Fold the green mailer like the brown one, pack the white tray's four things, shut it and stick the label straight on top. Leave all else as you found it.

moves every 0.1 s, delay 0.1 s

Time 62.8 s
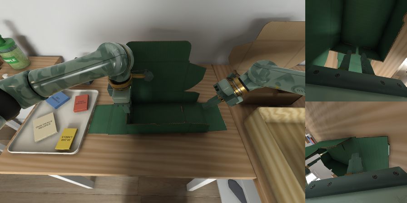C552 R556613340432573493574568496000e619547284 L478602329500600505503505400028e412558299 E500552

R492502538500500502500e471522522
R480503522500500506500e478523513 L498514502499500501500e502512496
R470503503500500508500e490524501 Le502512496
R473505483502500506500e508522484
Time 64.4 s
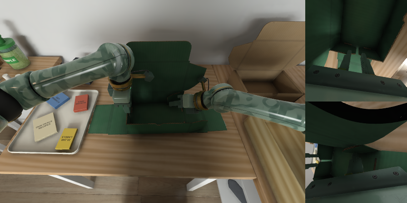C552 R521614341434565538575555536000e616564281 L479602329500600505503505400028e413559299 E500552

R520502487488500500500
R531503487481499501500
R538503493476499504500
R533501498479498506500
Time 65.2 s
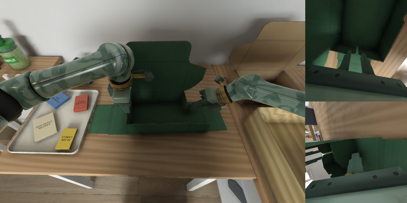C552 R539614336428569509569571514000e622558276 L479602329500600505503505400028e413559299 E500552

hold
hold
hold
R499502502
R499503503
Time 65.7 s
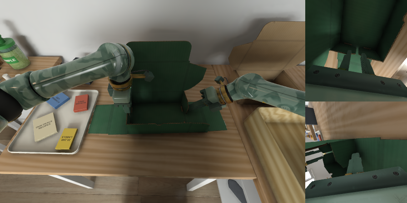C552 R539614336428569509569571513000e622558277 L479602329500600505503505400028e413559299 E500552

hold
hold
R501501501
R505500497500500498500
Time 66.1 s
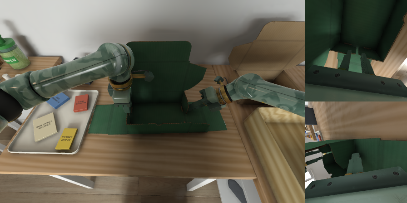C552 R539615336428569509569571513000e622558277 L479602329500600505503505400028e413559299 E500552

R512499491500500496500
R523498481500501492500
R533498472501501489500
R535497465501501489500
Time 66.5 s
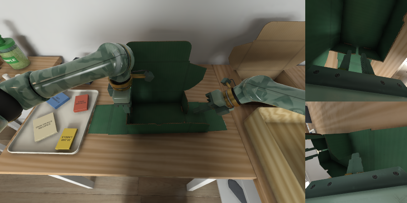C552 R548614328436576511577563513000e629552269 L479602329500600505503505400028e413559299 E500552

R532497460500500489500
R521498458500500493500
R507500460
R488501471499500505500
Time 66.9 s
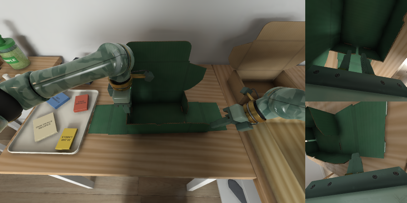C552 R558613310444582512583555513000e637546254 L479602329500600505503505400028e413559299 E500552

R474502487499499509500
R474504511499499507500
R479506530499500504500
R478506537496500502500
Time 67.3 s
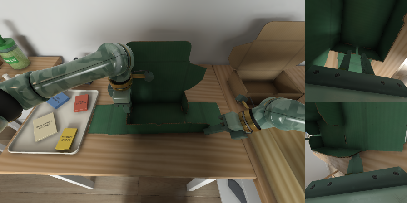C552 R548614312436576511577563513000e634550260 L479602329500600505503505400028e413559299 E500552

R473503535494500501500e478511540
R465502525493500500500e475508540
R460502513493501500500e474507536
R458502500493501500500
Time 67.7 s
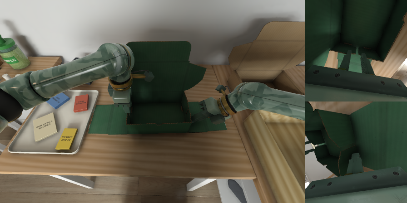C552 R534615322436576503576564507000e624554276 L479602329500600505503505400028e413559299 E500552

R461502490493500500500
R472501486495500500500
R484501487
hold
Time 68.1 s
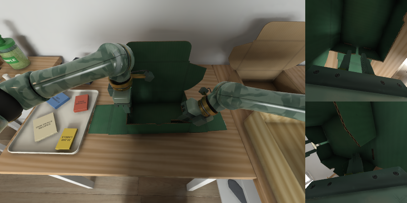C552 R522615316436577498577564502000e618556282 L479602329500600505503505400028e413559299 E500552

R501501502
R511501512501500500500
R522501519503500500500
R537500517506500500500
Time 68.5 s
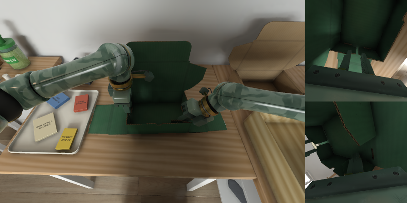C552 R526615320436577500577564504000e620555281 L479602329500600505503505400028e413559299 E500552

R548499511507500498514
R550493512503500489500
R545487516498501478523
R542485520494501472500
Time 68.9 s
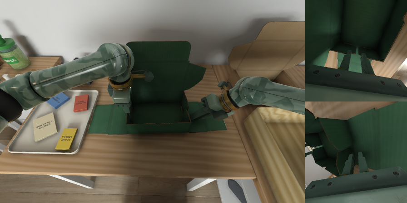C552 R546612325448586504586551507029e626549275 L478602329500600505503505400028e413559299 E500552

R542488520493502470531
R542499513496502473500
R540511507498501477500
R531514503499500484500
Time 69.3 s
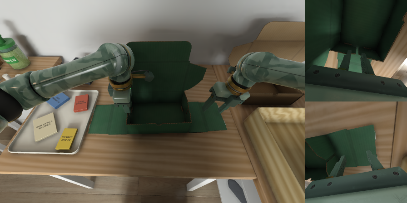C552 R564611330484599499599516503060e624542280 L479602329500600505503505400028e413559299 E500552

R519512501500500490500
R509507501500500495500
hold
hold
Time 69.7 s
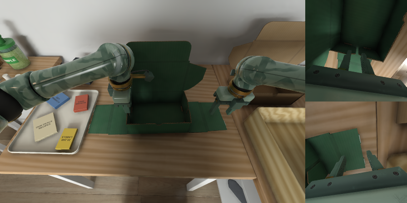C552 R570614330493600499600507503060e623542280 L479602329500600505503505400028e413559299 E500552

hold
R498504502
R497508503e497500504
R497512503
R498513503500499500500
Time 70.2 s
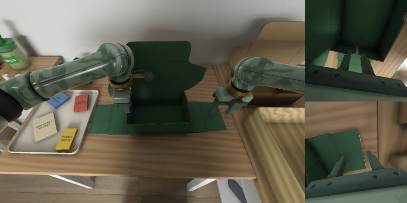C552 R569616330493600499600507503060e622543281 L479602329500600505503505400028e413559299 E500552

R499512502
R499509502
R499506502
hold
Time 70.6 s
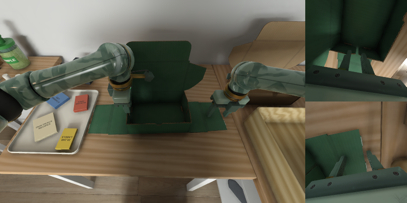C552 R569619330494600500600506504060e622544282 L479602329500600505503505400028e413559299 E500552

hold
R496504501
R493502501
R490502501
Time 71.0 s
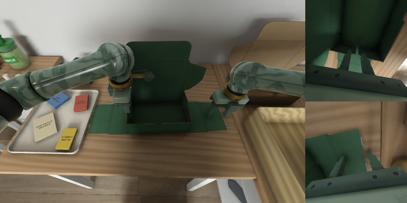C552 R568619330495600500600505503061e621544283 L478602329500600505503505400028e413559299 E500552

R490502502
R493502502
hold
hold
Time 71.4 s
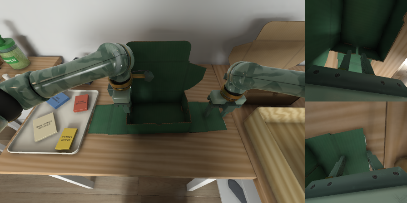C552 R566619330495600499600505503062e620544284 L478602329500600505503505400028e413559299 E500552

R495502502
R494501502500500501500
R494498502500500500500
R493495502500500498500
R491490501500500492500
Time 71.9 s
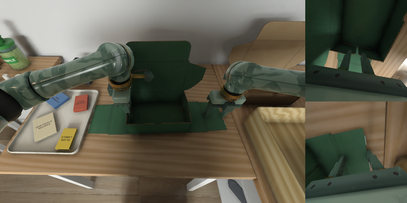C552 R566618330497600500600503503062e619543285 L478602329500600505503505400028e412559299 E500552

R489487501500499486500
R484484501500499480500
R481483501501500477500
R480487502501500481500
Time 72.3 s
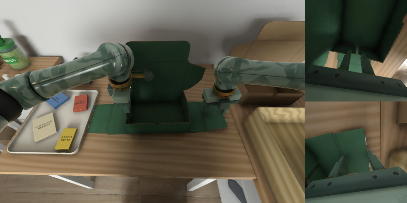C552 R563612330523597500597477503063e607536296 L478602329500600505503505400028e412559299 E500552

R483492501500499487500
R488498501500499494500
hold
hold
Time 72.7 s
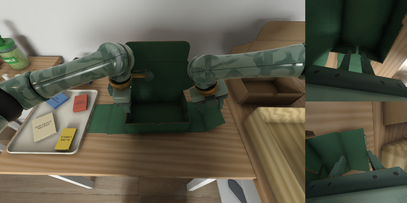C552 R559608330542591501591458503063e598532301 L478602329500600505503505400028e413559299 E500552

hold
R499504502499500508496
R503504503499500515500 L497514500
R509505504499500523495 L496514500
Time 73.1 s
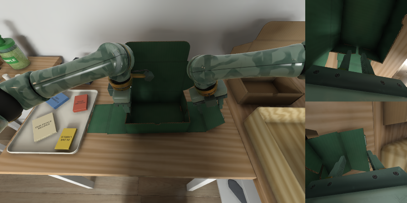C552 R560608330536593501593464503061e603533298 L479602329500600505503505400028e413559299 E500552

R514505505499500529490 L495514500
R516507504499500532500
R515509503499500532495
R509510502500500532500
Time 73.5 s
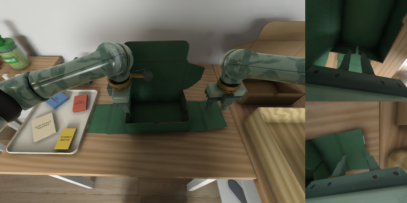C552 R566611331495600499600505503046e622541281 L478602329500600505503505400028e412559299 E500552

R502509502500500531497
R493504502500500526500
R486498501500500521500
R483494501500500514500
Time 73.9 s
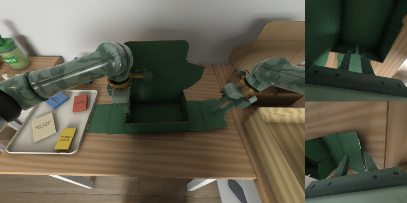C552 R565613331454589498589546503043e628547272 L478602329500600505503505400028e412559299 E500552

R483492500499500508460
R488495501499500504460
R495499501500500502487
hold
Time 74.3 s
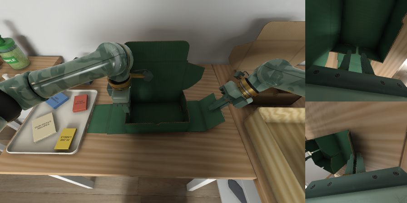C552 R560610331444583498583556502003e628548272 L478602329500600505503505400028e413559299 E500552

hold
hold
R501501502500500493500
R499499502500500488500
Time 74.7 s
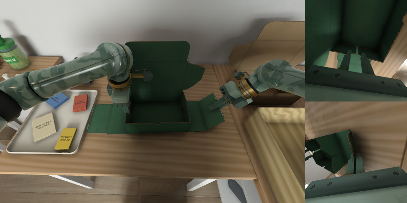C552 R560610331443582498582557503003e628548273 L478602329500600505503505400028e412559299 E500552

R495497502500500481500
R492496502500500475500
R489495502500500472500e476481533
R488496503500499473500e470479536
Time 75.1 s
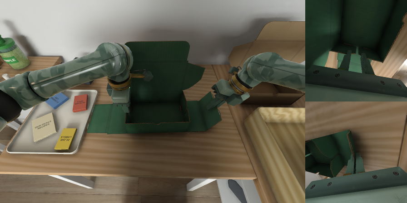C552 R557608331471596499596529502003e621542283 L478602329500600505503505400028e412559299 E500552

R488498503501499473500
R488499502501500473500
R488499502501500473500 L499514500
R488497502501500475500
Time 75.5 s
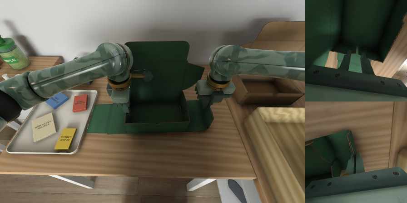C552 R553607331514599500599486503003e603533298 L478602329500600505503505400028e412559299 E500552

R487487502501500486500
R486477502500500499500
R485473502500500512500
R485475502500500519500
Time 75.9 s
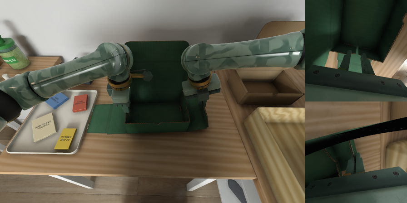C552 R549600331530595500595470503003e596526302 L478602329500600505503505400030e412559299 E500552

R487481502500500518500
R490489503501500513526
R494495503501501507500
hold
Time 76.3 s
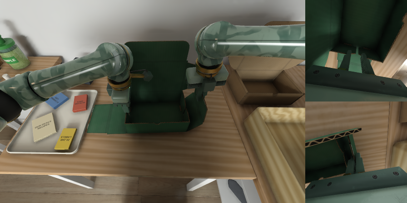C552 R544593331508600500600492503023e603526298 L478602329500600505503505400028e412559299 E500552

R500500502
R499500502500500502500
R494501502500500510500
R489502501499500519509
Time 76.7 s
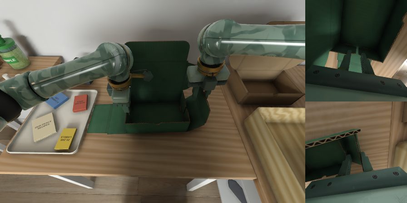C552 R544592331504600500600496503029e605528296 L478602329500600505503505400028e412559299 E500552

R486501500499500526500
R485500501499500530504
R487500501499500532500
R489502501499500531497
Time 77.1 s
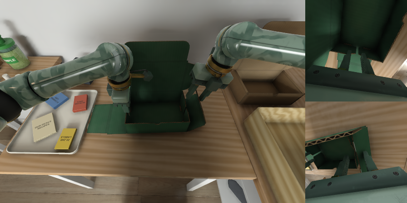C552 R538592331466594498594535503042e617539288 L478602329500600505503505400028e412559299 E500552

R493506501499500529500
R499510501499500528488
R507514501499500523500
R514517501499500518488
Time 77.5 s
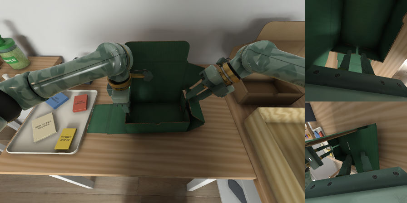C552 R536594331430571498571570502027e624551277 L478602329500600505503505400028e412559299 E500552

R521521502499500511500
R525524502500500505500
R525524501500500500500
R524522501499500497507
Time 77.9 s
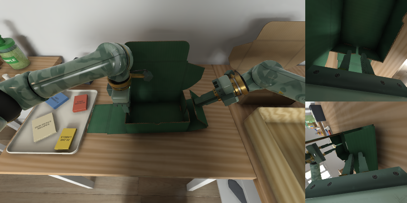C552 R546603331421561498561579502015e627556271 L478602329500600505503505400028e412559299 E500552

R519516501499500496500
R512510502500500497520
R503503501
R495496501500500500514
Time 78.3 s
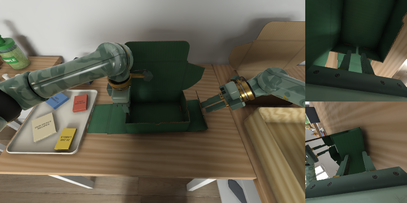C552 R553608331423564498564577502042e627556270 L478602329500600505503505400028e412559299 E500552

R487492501500500502500
R481489501500500502508
R476489501
R472490502
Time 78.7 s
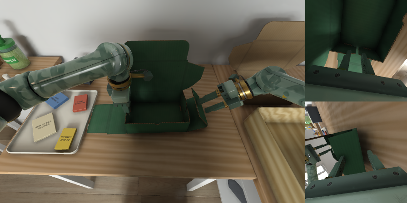C552 R547604331422562498562578502064e626556272 L478602329500600505503505400028e412559299 E500552

R471491501499500497500
R472491501500500493500e490490518
R475493501500499489500
R478494501501500486497
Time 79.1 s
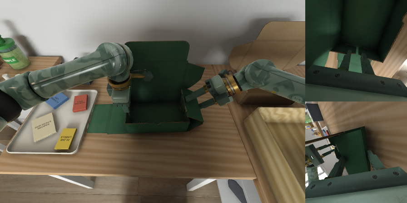C552 R536600331426568498568574502065e622552279 L478602329500600505503505400028e412559299 E500552

R481497502506501483500
R485500504512501481491
R490505506515503476500
R495508508517505473497
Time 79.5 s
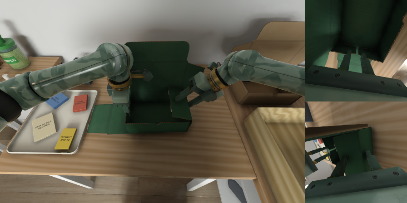C552 R528599331447585508585552509055e616545288 L478602329500600505503505400028e412559299 E500552

R497508508514505478500
R498509507510504485500
R499513507512505485500
R501516508515508481497
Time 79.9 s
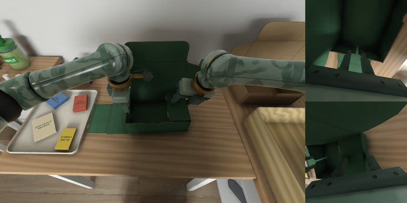C552 R528602334477593529597521510052e607541295 L478602329500600505503505400028e412559299 E500552

R505517510518510479500
R508517510519510480493
R512513508516510484500
R515510506512509487493
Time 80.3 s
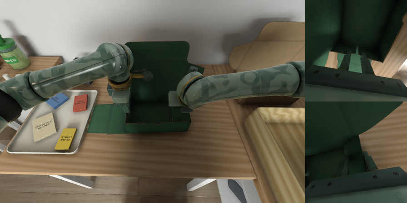C552 R531608337509584554600491498043e594543302 L478602329500600505503505400028e412559299 E500552

R515507505507508489500
R515506504503507491497
R512507504501505494500
R509509503500503496500
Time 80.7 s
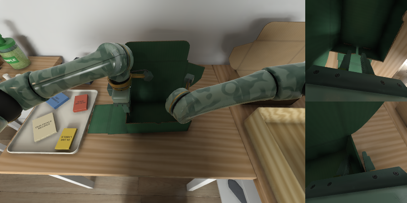C552 R535610338525576560597479486036e590543304 L478602329500600505503505400028e413559299 E500552

R506512503
R505514502
hold
R504508501
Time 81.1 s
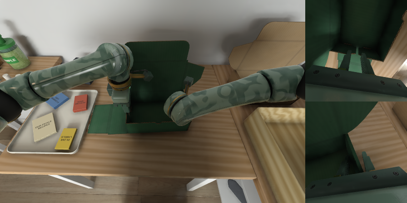C552 R536613338527575561596477485035e589545305 L478602329500600505503505400028e413560299 E500552

hold
hold
R504508502
R504510502
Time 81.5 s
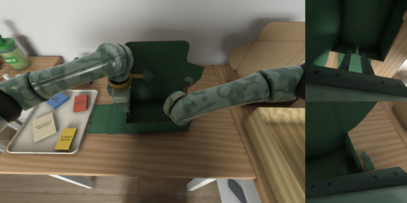C552 R536613338528575560596476485035e588545305 L478602329500600505503505400028e413560299 E500552

R504512502
R504513502
R504514502
R503514502
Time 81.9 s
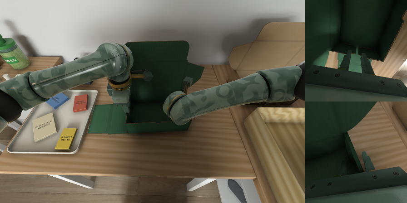C552 R536614338528576559596476485036e588546305 L478602330500600505503505400028e413560299 E500552

R503514502
hold
hold
R504515503
R504516503e499507500
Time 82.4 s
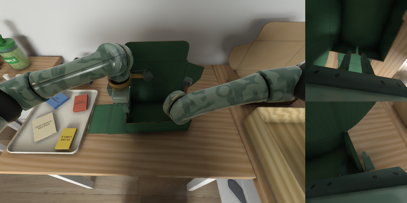C552 R536614338528576558596476485036e588546305 L478602330500600505503505400028e413560299 E500552

R503517503
R503517503
R503517503
hold
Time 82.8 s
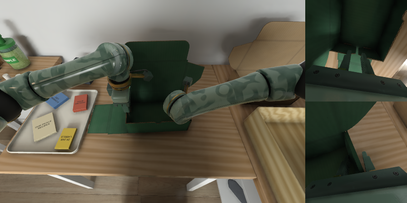C552 R536614338528577557596476485036e588545305 L478602330500600505503505400028e413559299 E500552

hold
R503512503
R504508503
R504503504504500498500
R505501504504500496500
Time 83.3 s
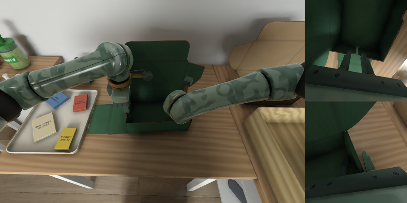C552 R537613337529577557596475485036e588544305 L478602329500600505503505400028e413559299 E500552

R504501504503500496500
hold
R503505503502500499500
R503508502
